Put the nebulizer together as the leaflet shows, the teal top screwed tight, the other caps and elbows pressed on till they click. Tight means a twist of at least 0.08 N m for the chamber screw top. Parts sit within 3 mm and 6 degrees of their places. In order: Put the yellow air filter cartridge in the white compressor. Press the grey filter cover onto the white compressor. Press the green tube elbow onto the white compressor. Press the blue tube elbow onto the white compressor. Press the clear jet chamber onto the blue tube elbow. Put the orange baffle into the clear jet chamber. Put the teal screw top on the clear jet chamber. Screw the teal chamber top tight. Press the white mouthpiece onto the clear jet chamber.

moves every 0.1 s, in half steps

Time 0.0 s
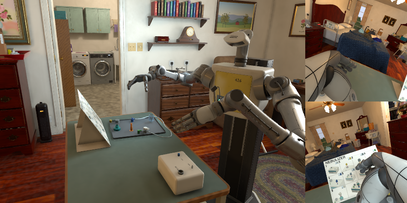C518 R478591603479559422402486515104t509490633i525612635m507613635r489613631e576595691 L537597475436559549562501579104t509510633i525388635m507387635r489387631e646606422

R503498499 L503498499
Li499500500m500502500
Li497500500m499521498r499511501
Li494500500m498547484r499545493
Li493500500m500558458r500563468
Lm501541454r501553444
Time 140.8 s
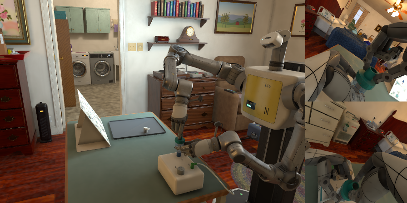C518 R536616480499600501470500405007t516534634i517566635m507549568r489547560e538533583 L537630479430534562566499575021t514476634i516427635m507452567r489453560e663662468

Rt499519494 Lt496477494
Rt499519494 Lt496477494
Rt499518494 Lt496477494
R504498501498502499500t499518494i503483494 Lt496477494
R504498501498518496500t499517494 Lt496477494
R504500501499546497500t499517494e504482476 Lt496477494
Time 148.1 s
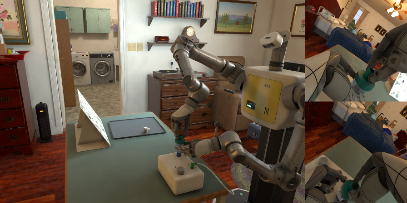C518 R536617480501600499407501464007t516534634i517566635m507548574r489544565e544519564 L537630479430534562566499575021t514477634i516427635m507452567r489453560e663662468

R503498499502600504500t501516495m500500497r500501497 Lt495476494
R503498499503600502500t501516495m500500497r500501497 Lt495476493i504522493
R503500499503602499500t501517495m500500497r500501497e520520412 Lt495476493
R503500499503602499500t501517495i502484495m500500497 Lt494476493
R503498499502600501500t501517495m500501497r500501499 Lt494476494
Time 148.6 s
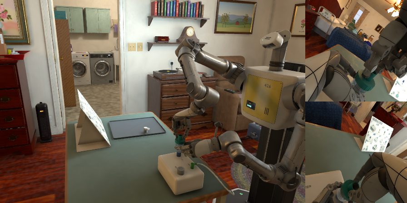C518 R536617480500600499415501552007t516534634i517566635m507548569r489545561e549522542 L537630479430534562566499575021t514476634i518427636m507452567r489453560e663662468

R503500499502600501500t501517495r500501499 Lt495476494
R503500499500600500500t501516495i503483494 Lt495476494
R503500499501600498500t501516495 Lt495476494
R502500501501600498500t501516495 Lt495476494
R502500501500582500500t501516495e499534480 Lt495476494
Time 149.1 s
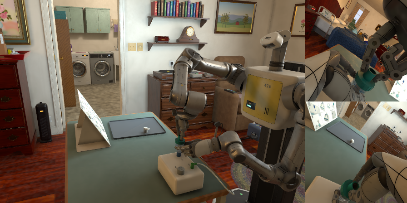C518 R536617480500600500488500599007t516534634i517566636m507549568r489546560e549535532 L537630479430534562566499575021t514476634i518427636m507452567r489453560e663662468

R502500501500544500500t501516495 Lt495476494
Rt501516495 Lt496476494
Rt501516495 Lt496476494
Rt501516495 Lt496477494
R500498500t500509497i501491497 Lt496477494
Rt500501500i500499500 Lt496476494
Rt500499500i500501500 Lt496476494
Lt496476494
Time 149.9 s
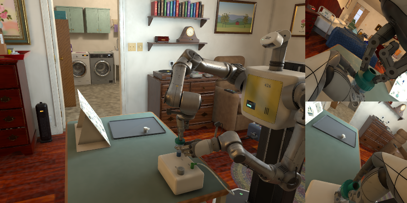C518 R536617480500600500500500600010t516533634i517568636m507549568r489546560e549536531 L537630479430534562566499575021t514476634i518427636m507452567r489453560e663662468

Rt500499500 Lt496476494
Rt500499500i500500499 Lt496476494
Rt499496500i500503500 Lt497476494
Rt499495500i500507500m500499505r500498505 Lt497476494
Rm500499504r500497507 Lt497476494i502522493
Ri500503500m500499509r500498508 Lt497476494
Rm499499508r500499506 Lt497476494
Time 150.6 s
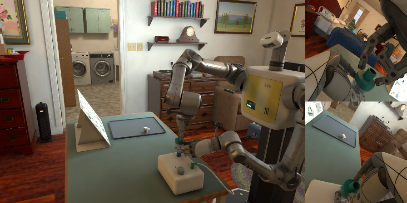C518 R536617480500600500500500600018t515527634i517575636m507548573r489543567e549536531 L537630479430534562566499575021t514476634i518427636m507452567r489453560e663662468

Rm499500506r500500504 Lt497476494
Lt497476494
Rm500500502r500500501 Lt497476494
R503496502500482500500r500500501 Lt497476494
R503496502500444500500i499499500 Lt497476494
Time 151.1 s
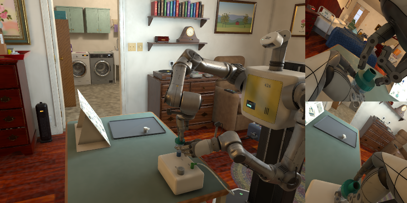C518 R536617480500600500495500600018t515527634i517575636m507547580r489543571e549535531 L537630479430534562566499575021t514477634i518427635m507452567r489453560e663662468

R503498502500416500500 Lt498476493
R502498501500404500500 Lt498476493
R502496501499402502500 L502498501500500500500t498476494
R503496502499402502500e499454540 Lt498476494
R503496502500404500500 Lt498476494
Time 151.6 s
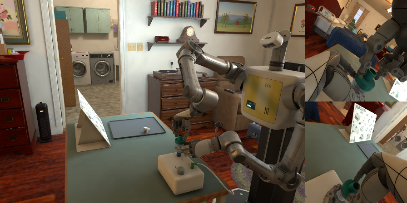C518 R536617480500600500421500562017t515527634i516575636m507547580r489543571e550524538 L537630479430534563566499575021t514476634i518427636m507452567r489453560e663662468

R503496502500404500500 Lt498476494
R501498503498404499500 Lt498476494
R501498503498404499500 Lt498476494
R501498503497404501500e481488587 Lt498476494
R502498504497404501500 Lt499476494
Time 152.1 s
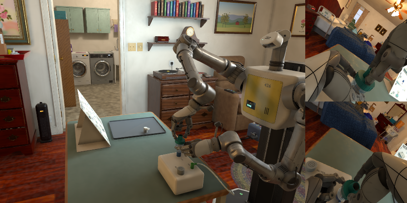C518 R537617480500600501403500477017t515527634i516575636m507547580r489543571e546518556 L537630479430534563566499575021t514476634i518427635m507452567r489453560e663662467

R502498504498404499500 Lt499476494
R501498503498404499500 Lt499476494
R499498502497420498500e487518569 Lt499476494
R499498502497458498500 Lt499476494
R500498500 Lt499476494
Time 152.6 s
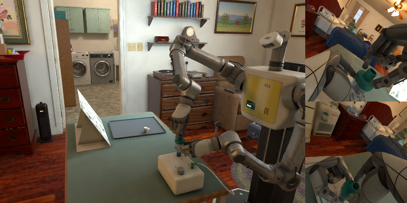C518 R537617480499600501443500418017t515527634i516575636m507547580r489543571e543520574 L537630479430534562566499575021t514476634i518427636m507452567r489453560e663662467

Lt499476494
Lt499476494
Rt500502500i500497499 Lt499476494
R502500501t500504500i501494499 Lt499476494
Rt500500501i500498500 Lt500476494
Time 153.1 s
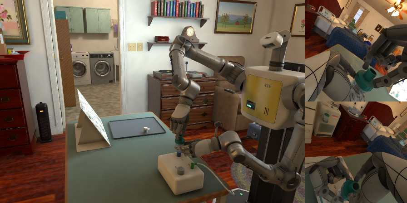C518 R536617480500600500442500418015t515529634i516572635m507547580r489543571e543520574 L537630479430534563566499575021t514476634i518427636m507452567r489453560e663662468

Rt500502500i500496500 Lt500476494
Rt501504500i500496500 Lt500476494
Rt501506500i500495500 Lt500476494
Ri500496500 Lt500476494
Rt500501500i500499500 Lt500476493
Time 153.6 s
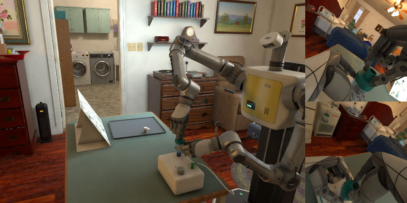C518 R536617480500600500442500418008t516533634i517567635m507547580r489543571e543520574 L537630479430534562566499575021t514476634i518427636m507452567r489453560e663662468

Rt501506498i501493498m500500499r500500499 Lt500476493
Rt501513496i502487496m500500497r500500497 Lt500476494
Rt502517494i503483494m500500496 Lt500476494
Rt501516495r500500497 Lt500476494
R504498501500518500500t501517495i502483494m500500497r500500497 Lt501476494
R504498501500556500500t501517495m500500497r500500497 Lt501476494
R504498501502586501500t501517495m500500497r500500497 Lt501476494i502521493
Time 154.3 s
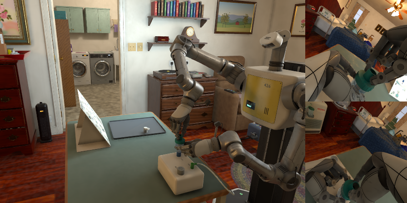C518 R536617481501600500423501436006t516534634i517566635m507547574r489543566e544519571 L537630479430534562566499575021t514477634i518427635m507452567r489453560e663662468

R504498498502596501500t501517495m500500497r500501497 Lt501476493
R504498498502598501500t501517495m500500497r500501497e518498403 Lt501476493
R503498499502600501500t501517495m500500497r500501497 Lt501476493
R503500499503600502500t501517495m500500497 Lt501476494
R503500499503600502500t501517495m500501497r500501498 Lt501476494
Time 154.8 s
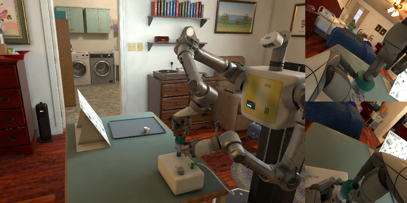C518 R537617480501600499402501521006t516534634i517566635m507547570r489545562e548519549 L537630479430534562566499575021t514477634i517427635m507452567r489453560e663662468

R503498499502598501500t501517495 Lt501476494
R502498501502598501500t501517495m500501498r500502499e513534436 Lt501476494
R502500501503598499500t501517495 Lt501476494
R502500501501600498500t501517495 Lt501476494
R502500501500598500500t501517495 Lt501476494
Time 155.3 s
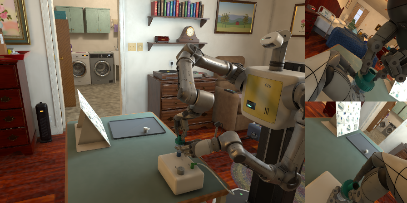C518 R536617480500600499456501590007t516534634i517566635m507548567r489547560e550528534 L537630479430534562566499575021t514477634i517427635m507452567r489453560e663662468

R502500501500598500500t501517494 Lt501476494
R502498501500580500500t501517494 Lt502476494
R502498501501544498500t501517495 Lt502476494
Rt501517495 Lt502476494
R503498502t501517495 Lt502476494
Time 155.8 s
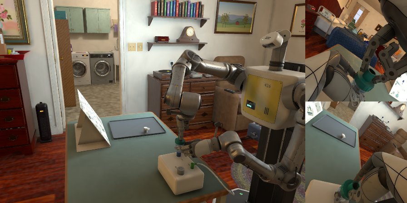C518 R537617480500600500500500600007t516534634i517566635m507548567r489547560e549537531 L537630479430534563566499575021t514476634i517427635m507452567r489453560e663662468

Rt501517495 Lt502476494
Rt500509497i501491497 Lt502476494
Rt500501500i500499500 Lt502476494
Rt500499500i500501500 Lt502476494
Lt502476494
Rt500499500i500501500 Lt502476494
Lt502476494
Rt500496500i500504500 Lt502476494
Rt499495500i500506500m500499505r500498505 Lt502476494
Ri500505500m500499504r500497507 Lt502476494
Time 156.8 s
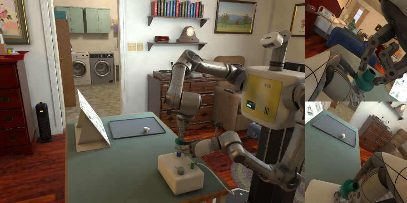C518 R537617480501600500500500600015t515529634i517572635m507548568r489546561e549537531 L537630479430534563566499575021t514476634i517427635m507452567r489453560e663662467

Rm500499509r500497507 Lt502476494
Rm500499508r500499506 Lt502476494
Lt503476494
Rr500500503 Lt503476494
Rm500501502 Lt503476494
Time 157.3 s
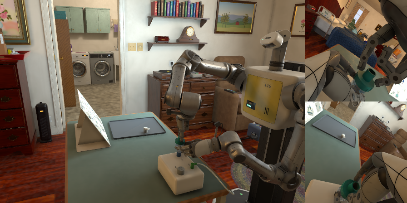C518 R537617480501600500500500600017t515527634i517575636m507546579r489544571e549537531 L537630479430534563566499575021t514476634i517427635m507452567r489453560e663662467

R502496501499480502500 Lt503476494
R502496501499440502500 Lt503476494
R503496502500408500500e509454511 Lt503476494
R503498502500394500500 Lt503476494
R503498502500392500500 Lt503476494
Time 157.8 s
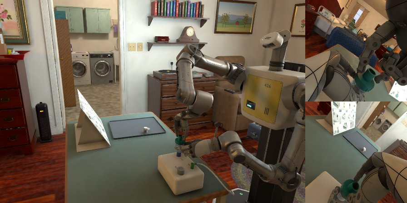C518 R537617480501600500445500583018t515527634i517575636m507547580r489543571e550528534 L537630479430534563566499575021t514476634i517427635m507452567r489453560e663662467

R501496503499394502500 Lt503476494
R501496503499396502500 Lt503476494
R502496504499394502500e489464568 Lt503476494
R503498502500394500500 Lt503476494
R503498502498394499500
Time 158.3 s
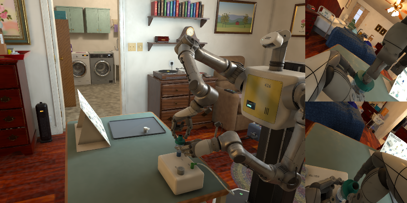C518 R537617480500600501400500500018t515527634i517575636m507547580r489543571e548518550 L537630479430534563566499575021t514476634i517427635m507452567r489453560e663662467

R501498503498394499500
R499498504498396499500e478506602
R499498504497416501500
R501498503496456499500
R500498500
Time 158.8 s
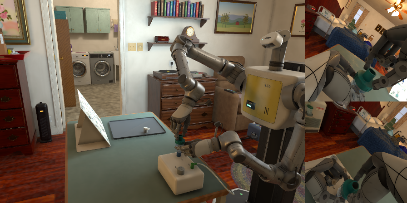C518 R537617480499600500429500429018t515527634i517575636m507547580r489543571e544519570 L537630479430534562566499575021t514476634i517427635m507452567r489453560e663662467

R500498500498500499500
hold
R503500499t501503500i500497500
Rt500506499i500495499
R501502498t500501500i499499500
